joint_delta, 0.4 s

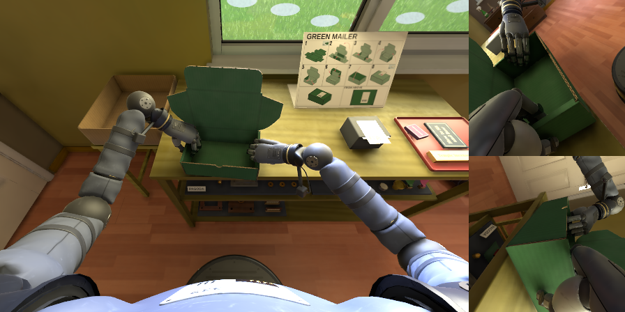R joints 18 36 -35 111 59 -46 -66, 514 -84 41, 62 16 -77, -3 98 17, 5, tips 15 39 123, 20 59 125, 4 59 125, -13 60 122, -28 62 110. L joints 35 23 -21 86 68 -99 -65, 523 161 46, 0 1 -100, 6 100 1, 5, tips 15 -34 124, 21 -54 125, 4 -55 125, -13 -55 122, -28 -55 110. Torso joints 603. Base. Head 0 54. Camera 123 0 584, 58 0 -81, 0 -100 0

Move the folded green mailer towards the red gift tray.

R536506527553502435559495t500512496i500493498m500498499r500497499l500497499 L553529478534556477569495t502482494i500507497m500505498r500503499l501503500 B500500500
